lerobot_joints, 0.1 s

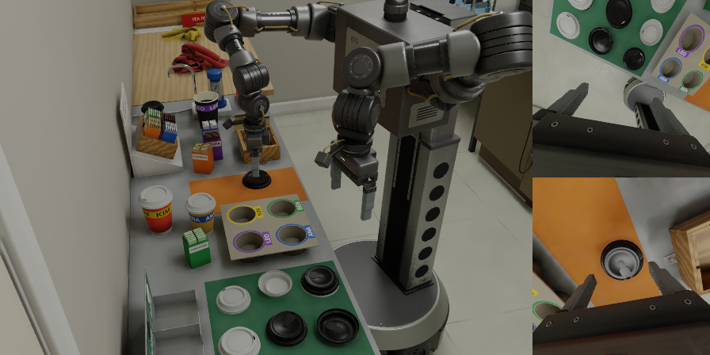R joints 99 14 -116 116 -62 -3 34, 439 -105 63, 2 4 -100, -43 -90 -5, 92. L joints -30 131 33 117 -69 29 145, 434 416 282, 0 0 -100, 0 -100 0, 110. Torso joints 717. Base. Camera 940 1158 955, -32 -76 -57, -91 41 -3
{"right_j1.pos": 99.4, "right_j2.pos": 14.5, "right_j3.pos": -116.4, "right_j4.pos": 115.6, "right_j5.pos": -62.2, "right_j6.pos": -3.4, "right_j7.pos": 33.9, "right_grip.pos": 84, "left_j1.pos": -29.9, "left_j2.pos": 131.5, "left_j3.pos": 32.9, "left_j4.pos": 117.2, "left_j5.pos": -68.6, "left_j6.pos": 28.7, "left_j7.pos": 145.1, "left_grip.pos": 100, "t1.pos": 717.4, "forward.pos": 0.0, "left.pos": 0.0, "turn_left.pos": 0.0}

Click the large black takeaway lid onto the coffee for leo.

{"right_j1.pos": 98.0, "right_j2.pos": 14.3, "right_j3.pos": -117.0, "right_j4.pos": 114.7, "right_j5.pos": -61.8, "right_j6.pos": -4.5, "right_j7.pos": 33.1, "right_grip.pos": 84, "left_j1.pos": -30.0, "left_j2.pos": 131.5, "left_j3.pos": 33.0, "left_j4.pos": 117.1, "left_j5.pos": -68.5, "left_j6.pos": 28.7, "left_j7.pos": 145.1, "left_grip.pos": 100, "t1.pos": 717.4, "forward.pos": -0.1, "left.pos": 0.0, "turn_left.pos": 0.0}
